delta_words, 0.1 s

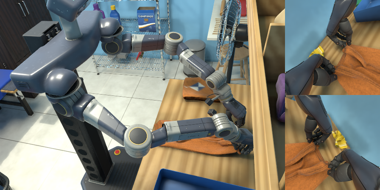R 300 869 615, 0 100 0, 94 0 33, 0, tips 17 40 125, 22 55 126, 8 52 127, -13 47 122, -28 48 109. L 314 875 741, 0 100 0, -74 0 68, 1, tips 16 -41 125, 21 -58 125, 4 -55 126, -12 -50 122, -27 -52 110. Base. Camera 922, -8 65 76, 99 12 0

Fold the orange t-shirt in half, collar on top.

R left 6 up 18 away 1 tipaway 0 open 1t504539477i497478489m497486492r500500500l500500500 L left 4 up 18 away 2 tipaway 0 close 1t502477490i499511496m501509496r500499500l500500500 B500500500
